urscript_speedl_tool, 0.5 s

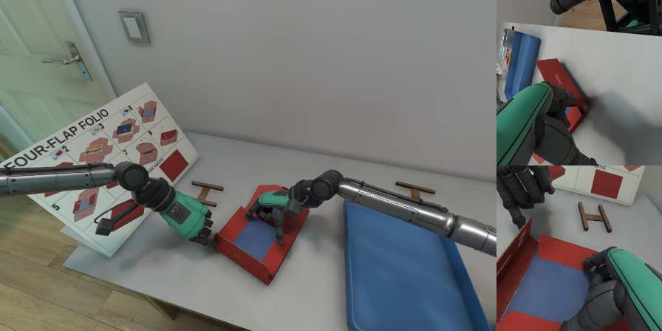R 37 532 308, -20 94 -28, -75 4 67, 71, tips 16 -11 123, 15 106 123, 6 44 74, -10 40 66, -19 35 61. L -130 499 286, 11 91 40, -78 -17 61, 67, tips 15 9 124, 16 -103 125, 6 -43 74, -10 -40 66, -19 -34 61. Base. Head 4 38. Camera 1317, -1 70 72, 100 1 0

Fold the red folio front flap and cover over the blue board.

speedl(in_tool([0.000, 0.000, 0.000, 0.00, 0.00, 0.00]), a=5) # right
rq_move(71) # right
set_thumb([0.000, 0.000, 0.000]) # right
set_index([0.000, 0.000, 0.000]) # right
set_middle([0.000, 0.000, 0.000]) # right
set_ring([0.000, 0.000, 0.000]) # right
set_little([0.000, 0.000, 0.000]) # right
speedl(in_tool([-0.037, -0.001, 0.061, 0.28, 0.10, -0.38]), a=5) # left
rq_move(76) # left
set_thumb([0.000, 0.000, 0.000]) # left
set_index([0.000, 0.000, 0.000]) # left
set_middle([0.000, 0.000, 0.000]) # left
set_ring([0.000, 0.000, 0.000]) # left
set_little([0.000, 0.000, 0.000]) # left
set_base([0.000, 0.000, 0.000])
set_head([0.00, 0.00])
